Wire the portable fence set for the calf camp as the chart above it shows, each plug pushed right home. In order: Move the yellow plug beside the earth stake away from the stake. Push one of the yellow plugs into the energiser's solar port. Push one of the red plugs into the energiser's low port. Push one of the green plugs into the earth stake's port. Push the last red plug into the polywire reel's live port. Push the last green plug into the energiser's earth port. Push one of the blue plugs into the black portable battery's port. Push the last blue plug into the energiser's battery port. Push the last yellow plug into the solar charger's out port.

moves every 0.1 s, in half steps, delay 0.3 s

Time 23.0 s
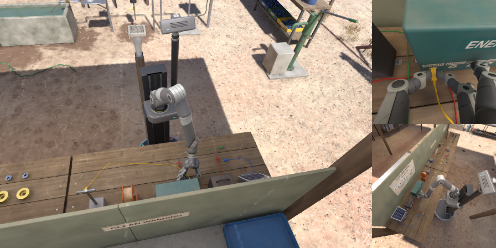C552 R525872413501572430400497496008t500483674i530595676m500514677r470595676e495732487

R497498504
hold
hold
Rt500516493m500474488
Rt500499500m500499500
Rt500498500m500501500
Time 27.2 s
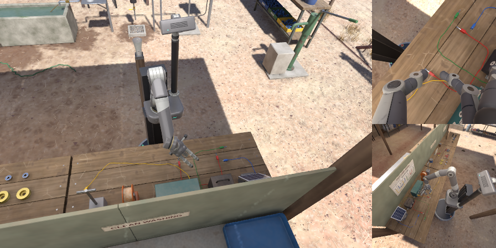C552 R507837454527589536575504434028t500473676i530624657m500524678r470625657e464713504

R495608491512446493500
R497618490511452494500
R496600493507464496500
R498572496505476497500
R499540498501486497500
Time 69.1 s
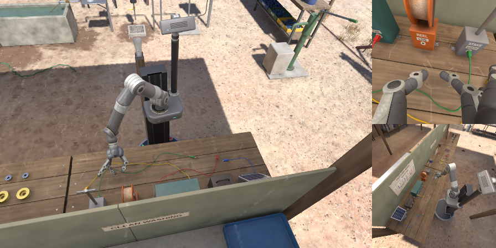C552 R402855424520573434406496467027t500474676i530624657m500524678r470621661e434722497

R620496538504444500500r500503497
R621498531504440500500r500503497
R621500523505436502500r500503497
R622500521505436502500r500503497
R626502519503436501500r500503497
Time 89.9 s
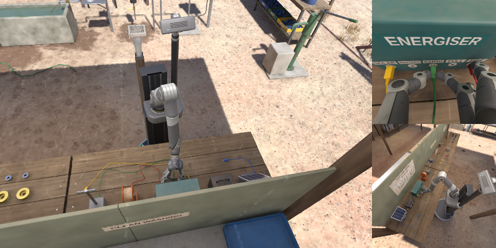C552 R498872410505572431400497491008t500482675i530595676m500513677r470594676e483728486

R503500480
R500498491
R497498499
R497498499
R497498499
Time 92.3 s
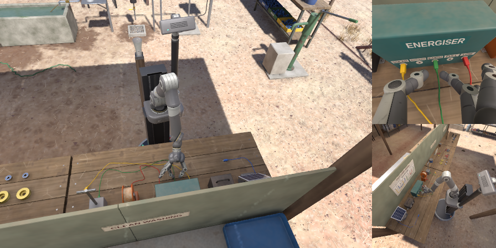C552 R501860420503573431400503499026t500475676i530617664m500524678r470613666e483719499

R613480546515534465500r500502498
R617488537516536466500
R615494529517534468500i500502498
R613498524516534471500
R613500521515538474500e532522476
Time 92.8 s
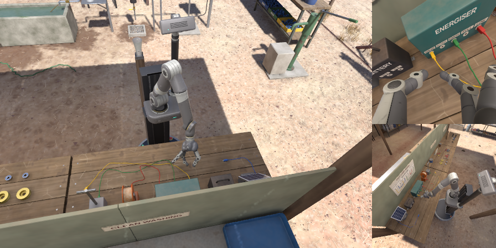C552 R526850438507579439409531529027t500474676i530623659m500524678r470624658e486711517

R621500522513542477500e539528468
R621500522511546487500
R621500523511546499500
R603504522510542510500
R578506519509536520500
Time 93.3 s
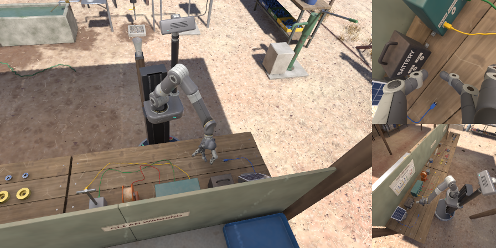C552 R559850444506585447437544564028t500474676i530623659m500524678r470624657e496716514

R563508516508532523500i500503497
R553516519510528519500
R546526523513524516500e563578478
R540530524514522513500e544586456
R538532525514520513500e529602432
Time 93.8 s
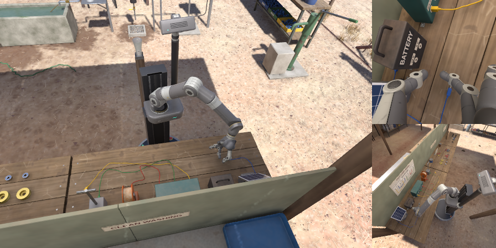C552 R582851451475588458459530586028t500473676i530623659m500524678r470624657e520734507

R534538525515520510500e523610429
R533544528515522508500e521616441
R533548532514522506500e525624457
R530548531514518504500e525616475
R525542525513516502500e520596491
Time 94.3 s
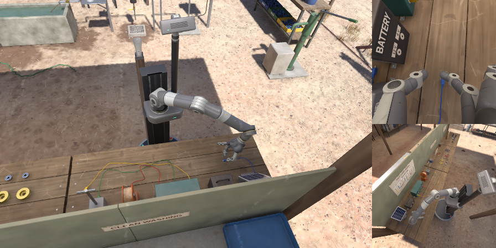C552 R593861459458588478476512596028t500473676i530622659m500524678r470624657e532760494

R514528518510512502500e513566500
R505512509
hold
hold
hold
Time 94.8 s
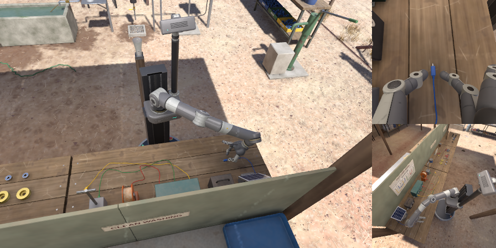C552 R600871466453588496491500600028t500473676i530622659m500524678r470624657e538788489

R498522496499504498500e498516492
R496542497499508498500e498538488
R496542497500508500500e498540492
R499532498t500504500i500502498m500495500e497534495
R500526500t500505500m500494500e499526498
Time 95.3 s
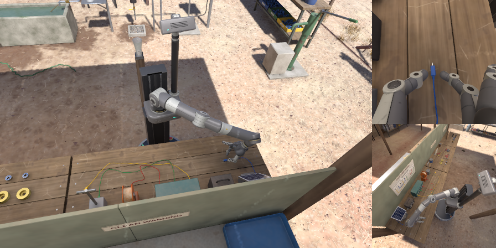C552 R599874466453588496493500600028t500473676i530622659m500524678r470624657e538790488

R499524498
R500514500t500505500i500503497m500494500
Rt500504501m500494500
R499506503t500504500m500494499
Rt500505500m500494500
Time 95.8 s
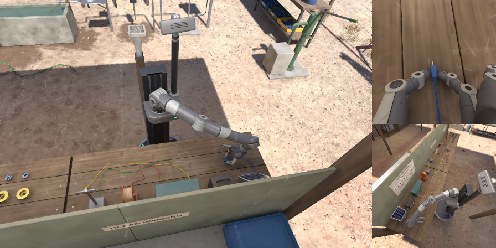C552 R599882466453588497495501600018t500478675i530621660m500519678r470624657e538798487

Rt500506497i500503497m500490496r500499501
Rt500519492i500500499m500473486r500494505
Rt500530485i500497503m500458473r500493506
R497502504t500533482i500494505m500455469r500492506
R498484505i500494505m500456471r500492506
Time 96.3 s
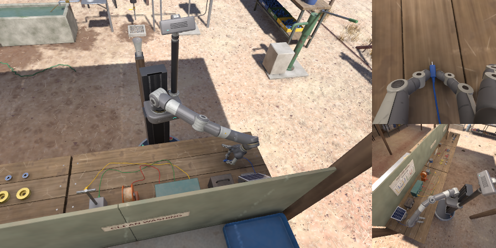C552 R599882465453588496495501600011t500479676i530620661m500514678r470624658e538798487

R498460505500494500500t500532483i500493505r500492506
R496434514495480498500t500527487i500493505m500461476r500492505
R491422525492468498500t500522490i500492505m500468482r500492505e466424475
R486414533489456497500t500516494i500492505m500475488r500492505e463420474
R486406537487448498500i500496502r500492505e462414484
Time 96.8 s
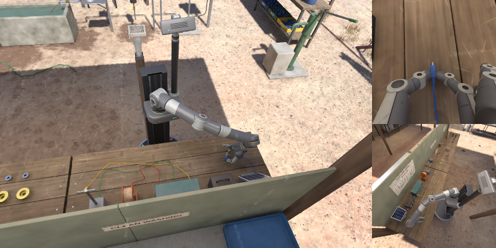C552 R599876466454588494491502600008t500482675i530611668m500513677r470612667e537795486

R486400542485444501500t500520491i500497501m500470484r500492505e464414497
R484398542481444503500t500524489i500498501m500466481r500492504e469418505
R484400542479444507500t500527487i500496502m500462477r500495502e471422513
R481398542478446510500t500530485i500496502m500458473e474426519
R481398542476448511500t500532483m500455470r500497501e475428525
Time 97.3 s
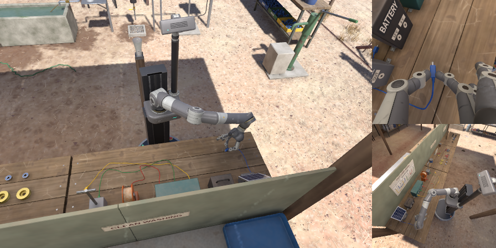C552 R596851476466586463447515583008t500481675i530603673m500513677r470600674e526771481

R484398542473448512500i500498501e477430528
R484398542472450515500t500531483i500498501e479434534
R483398541469452519500i500498501
R482400539467456520500e472422554
R483400541467458520500e466418564
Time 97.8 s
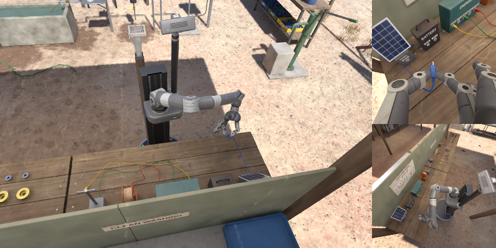C552 R592822487488571431412524540008t500482675i530599675m500513677r470595676e518751486

R485402540466462521500e463426563
R484406538464466522500e462434561
R487422530469472519500e464446551
R491446521478480514500
R496470509489490508500
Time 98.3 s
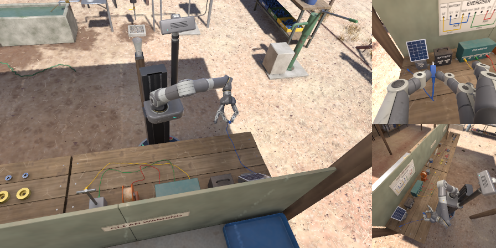C552 R588794497510546412401511494008t500482675i530597676m500513677r470594676e508730500

R498488501495496503500
R500498500t500528486i500498500m500458474
Rt500523489i500496501m500465480r500496501
Rt500518492i500494502m500472486r500493503
Rt500514494i500494502m500478490r500496502
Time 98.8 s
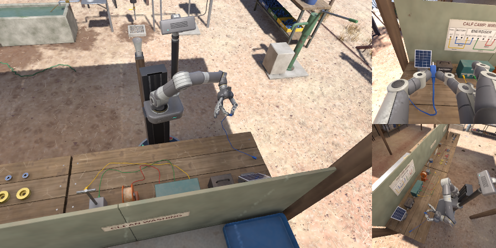C552 R586783501519534408402499480008t500482675i530597676m500513677r470594676e502722507

Ri500498501r500501500
Ri500501500r500503499
Ri500503499r500504498
hold
hold
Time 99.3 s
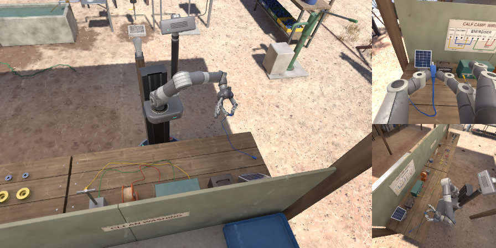C552 R586783501519533408402500480009t500481675i530591678m500513678r470590678e502722507

hold
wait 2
R485506481503498494500
R468514461508496485500e451506447
R457518446508494482500e436514428
R455518442508492482500t500517493i500501499m500476488r500501500e429522422
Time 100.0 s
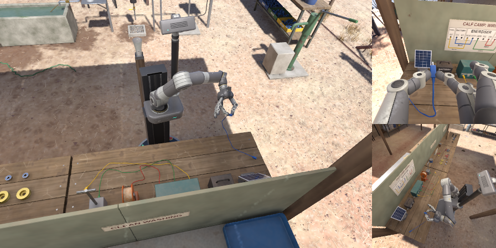C552 R586783501519534408402500480009t500481675i530593677m500513678r470594677e502722507

R456520444509492479500t500516494i500501500e424532418
R454524439511494478500t500515494m500478490e419548412
R448530428511494478500t500517493m500475488e408568404
R452542423510498476500t500515494i500499500m500478490r500499500e413578410
R468566427507508480500e458560443
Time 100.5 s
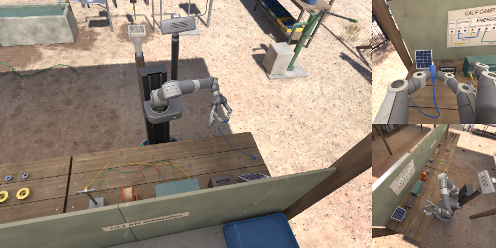C552 R576788488531537412405518474009t500481675i530594676m500513678r470595676e485727488

R488588436506514481500e496536471
R507598446511506474500t500517493i500501500m500475488r500501500e492526481
R513600452519494467500t500522490m500469483e467540472
R509590457523484472500t500525488i500501500m500465479e434558461
R510580463526474477500t500528486m500461476e403586454
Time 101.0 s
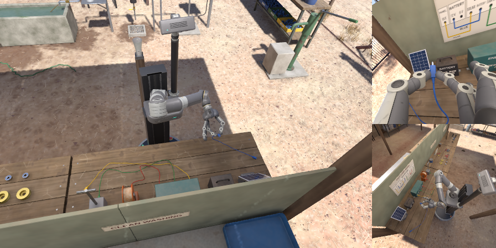C552 R566803468536537415411539479009t500481675i530593677m500513678r470594677e469744468

R512574467526470484500t500531483m500455470e385612455
R511568465526468497500e385620468
R513564461528468510500e403590488
R515552460527470520500e443520508
R518534461521478532500e498448517
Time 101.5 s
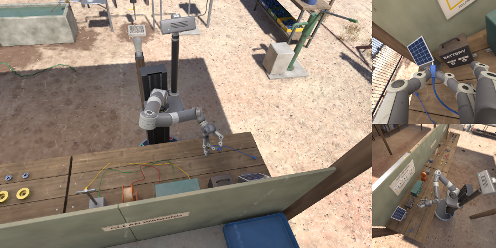C552 R570827457558543431426564479008t500482675i530595676m500513677r470595677e450764458

R519520463518484542500e545412521
R523532467515494549500e591416517
R521552468510506553500e629440513
R520574473503514553500e646474506
R518590479499516548500e649506502
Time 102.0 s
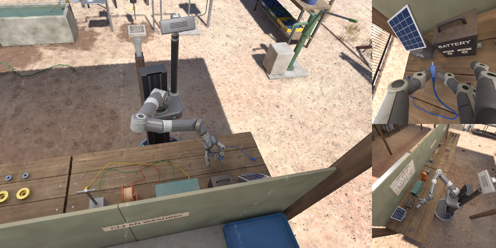C552 R574841447556570456418551475008t500482675i530595676m500513677r470595677e442765459

R515594478495516541500e638528503
R514590475494516535500e618542505
R511568469497512524500e583544503
R509536466498506513500e540534499
R503514471e512520496
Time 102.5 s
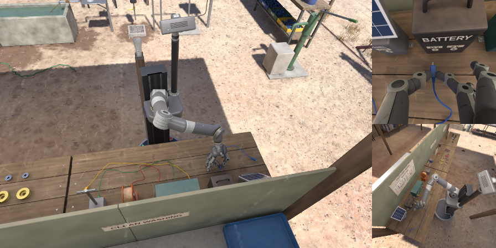C552 R578862439515588455401510486008t500482675i530595676m500513677r470595677e479760460

Rt500529486i500499500m500457473r500499500
R501500497t500524489i500496501m500464479r500497501
Rt500518492i500494502m500471485r500494502
Rt500514495m500478490
R499500498i500500501r500499500
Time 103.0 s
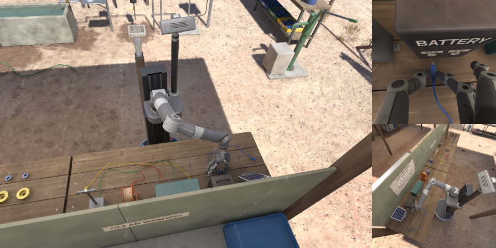C552 R580872432502588453400498492008t500482675i530595677m500513677r470594677e490768460

R501498488500496500500i500503499r500503499
R501496477500494500500
R503496476
R504498482t500515494i500502499r500502499
R504500486
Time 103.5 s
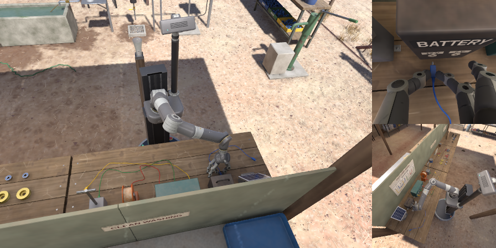C552 R581872431502588453400498491009t500481675i530591678m500513678r470590678e490768460

R502500487500504500500
R501500486500506500500t500518492m500473486
R502502483500508500500t500522490i500501499m500469483r500501500
R503502480498508501500t500524488m500464479
R502502478498508501500t500527487m500460476
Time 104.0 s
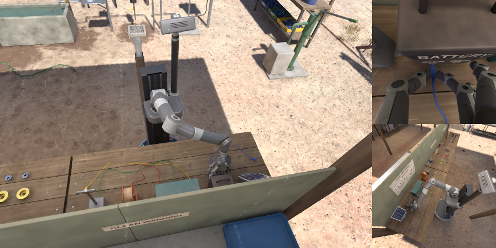C552 R581871427503588453401498490009t500481675i530593677m500513678r470594677e490770460

R501504477497508499500t500530485m500456472
R500504475497508499500t500530484m500454470
R500502475t500530484
hold
R497502486
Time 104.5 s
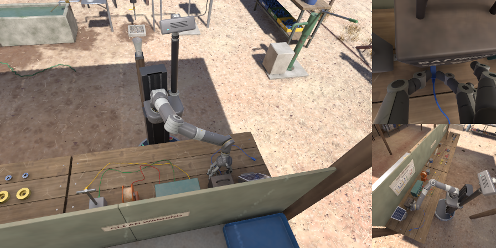C552 R582871426499589454400498497008t500482675i530594676m500513677r470595676e492770460

R495500498e495500498
R495500498
hold
hold
R495500496
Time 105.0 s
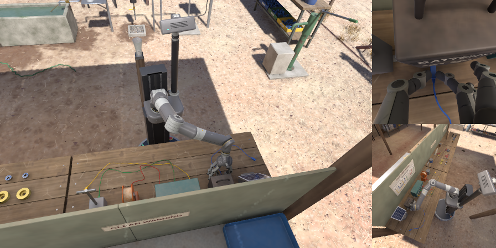C552 R582871426499588453400498499007t500482674i530594676m500513677r470595676e493770461

hold
R496500497
R496500500
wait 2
Rt500517493m500472486
R496496500t500502499m500497499
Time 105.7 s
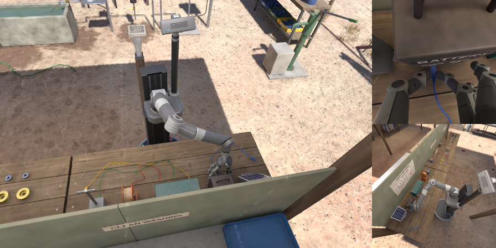C552 R582871426499588453400498499007t500483674i530594676m500513678r470595676e493770460

R495482512t500499500m500501500
R494464526m500500499
R498454547495500496500t500499499m500501499
R506454562490498490500t500491500i500512494m500510500r500512493e494452519
R518454581483496484500t500493501i500520489r500517491e505448527
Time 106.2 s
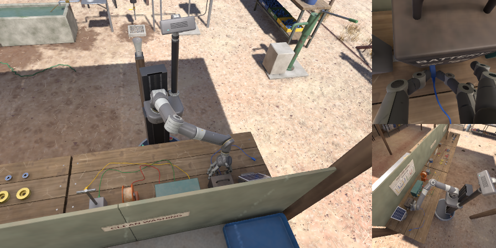C552 R581870426499588453400498499011t500481675i530594676m500515679r470595676e492769461

R531454597474494477500r500517490e520444537
R547458600470488469500t500497501i500518488m500504500r500516489e526456536
R560468586471480463500r500513490e524478523
R572484554480468463500i500509493r500511491e510510497
R583496528488458465500i500505496e489540472
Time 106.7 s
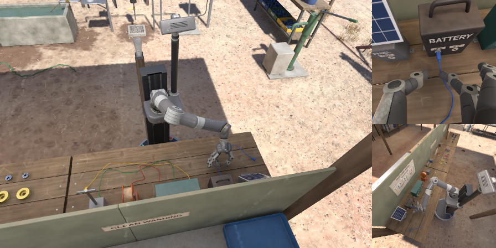C552 R585857445511580441401510495024t500475675i530611667m500523678r470610669e493754468

R594502518497450474500e474554460
R597502516503444485500r500502499
R598500513504446503500
R595498513504452516500
R599502515499464523500e561496529
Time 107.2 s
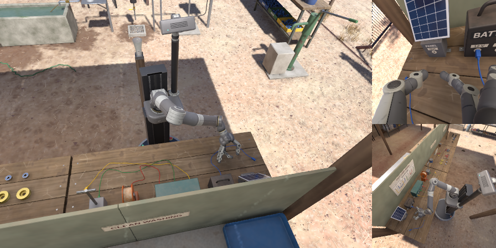C552 R608852460553561441415537462027t500474675i530624657m500524678r470624658e494758466

R598516518491476530500e593520539
R595534524483486532500e613536551
R581560529477496528500e620550563
R563576530476504522500e613562567
R545566524480506513500e585554557
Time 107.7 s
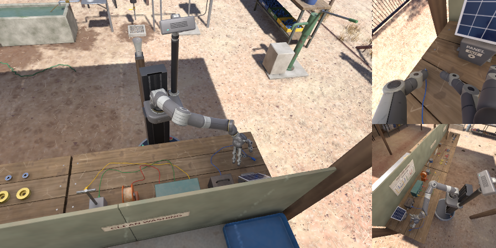C552 R635854465561570463431525432028t500474675i530624657m500525678r470625657e506762470

R527544513484504508500e556540541
R511520503
hold
R499500498
hold
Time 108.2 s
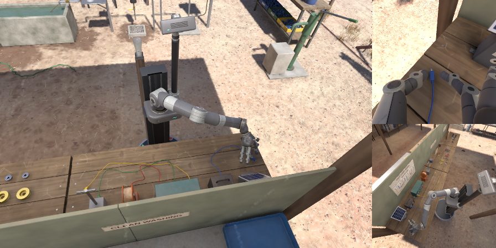C552 R651870472547572450428498430028t500474675i530624657m500525678r470625657e532775485

R500506500500502500500
R500526500500506500500
R500542500500508500500
R500544500500506500500
R500532500t500504500m500496500
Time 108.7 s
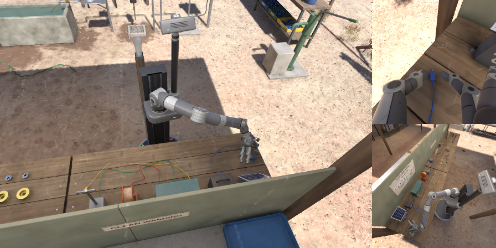C552 R651871472547572449428498431028t500474675i530624657m500525678r470625657e533777486

R497528499500502500500
R500522500t500504500m500496500
R501514502t500504500m500496500
Rt500504500m500496500
Rm500496500
